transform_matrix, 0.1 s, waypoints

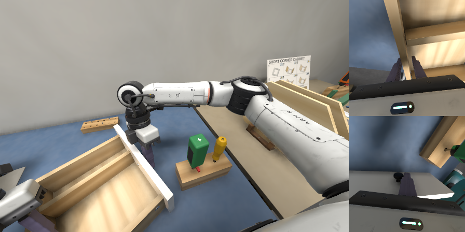R 377 -9 68, -27 -2 -96, -88 -40 26, 0. L 253 259 51, -33 -18 -93, 42 -91 3, 36. Base. Camera 152 -26 467, 73 -23 -64, -30 -95 0
right matrix: 0.390 -0.879 -0.274 0.377 -0.916 -0.401 -0.019 -0.009 -0.093 0.258 -0.962 0.068; gripper: 0.000
left matrix: 0.844 0.423 -0.330 0.253 0.382 -0.905 -0.184 0.259 -0.377 0.029 -0.926 0.051; gripper: 0.036
base: 0.000 0.000 0.000

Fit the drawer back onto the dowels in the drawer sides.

right matrix: 0.391 -0.878 -0.278 0.376 -0.914 -0.405 -0.007 -0.005 -0.107 0.257 -0.961 0.068
left matrix: 0.849 0.419 -0.322 0.255 0.376 -0.907 -0.189 0.264 -0.371 0.039 -0.928 0.066
